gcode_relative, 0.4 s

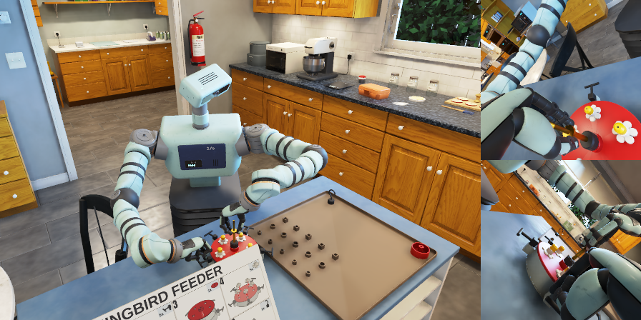R 579 3 41, -19 37 -91, -41 81 42, 0, tips 18 37 68, 14 40 105, 5 37 63. L 548 92 112, 0 1 -100, 18 98 1, 10, tips 13 -23 105, 21 -46 107, 5 -45 105. Base. Camera 1341 47 752, -89 8 -45, 9 100 -1

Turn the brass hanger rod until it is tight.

T1 G91 G1 X0.3 Y-0.3 Z-0.1
T2 G91 G1 X-0.3 Y-1.0 Z0.8 A-0.1 B-0.2 C-16.0 S0.0
